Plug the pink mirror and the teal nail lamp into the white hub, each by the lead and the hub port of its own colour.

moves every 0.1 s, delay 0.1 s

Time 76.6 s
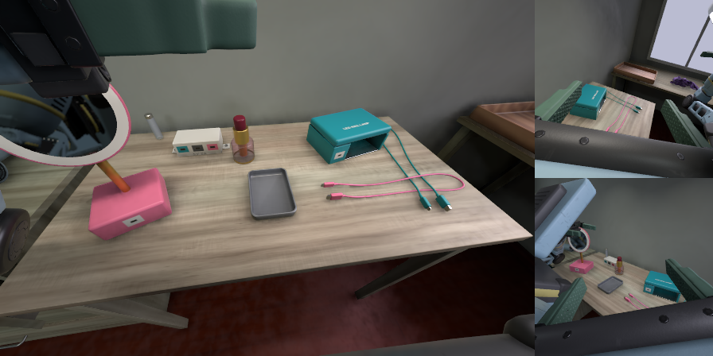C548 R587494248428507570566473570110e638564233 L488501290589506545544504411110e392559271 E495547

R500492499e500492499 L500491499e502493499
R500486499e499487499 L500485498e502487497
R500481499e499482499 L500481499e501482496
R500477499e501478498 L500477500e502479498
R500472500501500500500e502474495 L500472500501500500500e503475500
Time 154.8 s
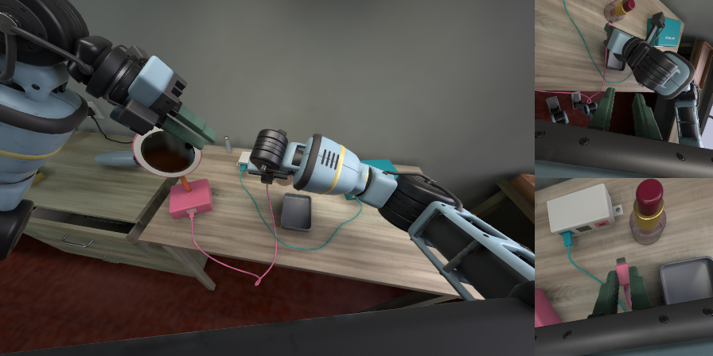C548 R495612355504588548599504485016e562572296 L470548314560578515580442482026e389559276 E495547

R489536535501500496500
R498530524500500497500
R502520513
R503511505
hold
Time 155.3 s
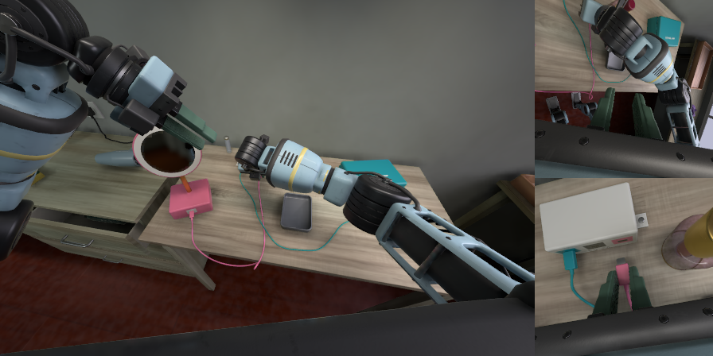C548 R492624366507588548599500485016e550574295 L470548314560578515580442482026e389559276 E495547

hold
hold
R502501504501501500500
R503501508502502500500
R504501510502502499500
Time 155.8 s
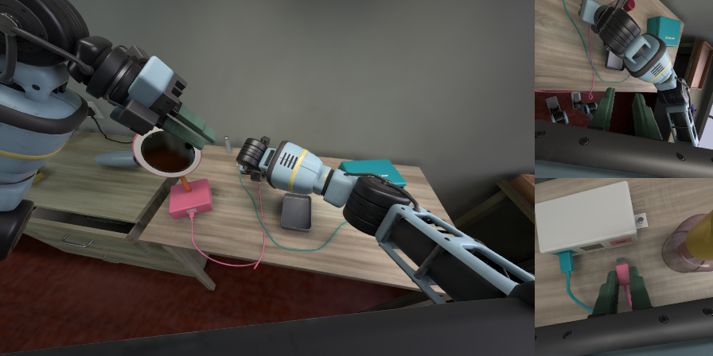C548 R493625368508587549599500483016e550574295 L470548314560578515580442482026e389559276 E495547

R504502510502502499500
R502502508
R501501505
R501500504
R501501504
